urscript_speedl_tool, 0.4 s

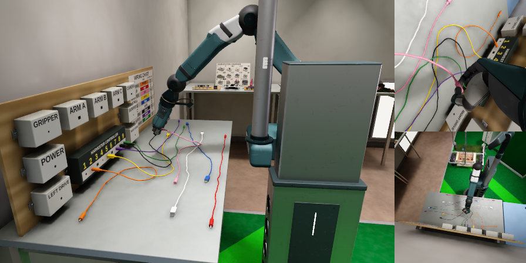R -168 356 1127, -19 70 69, -51 52 -68, 4, tips 17 31 106, 19 54 108, 7 45 66. Base. Camera 491, 0 31 95, 100 1 0

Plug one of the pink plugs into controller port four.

speedl(in_tool([0.000, 0.001, 0.001, 0.00, 0.00, 0.00]), a=5)
rq_move(252)
set_thumb([0.000, 0.000, 0.000])
set_index([0.000, 0.000, 0.000])
set_middle([0.000, 0.000, 0.000])
set_base([0.055, 0.006, 0.537])
